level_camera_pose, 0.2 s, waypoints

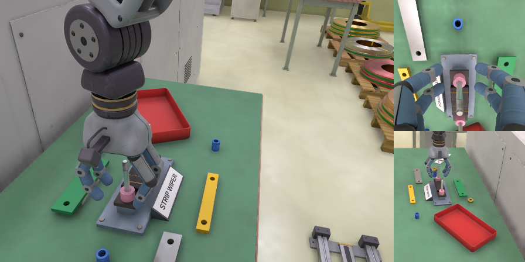R -100 359 372, -1 100 0, -98 -1 19, 50, tips 19 -33 147, 18 33 146, -18 33 146, -18 -33 146. Base. Camera 433, 3 54 84, 100 -6 0
R475590343499600500402499519050t500500500i500500500m500500500r500500500 B500500500

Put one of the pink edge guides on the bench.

R475594343499600500402499519051i500501500r500499500
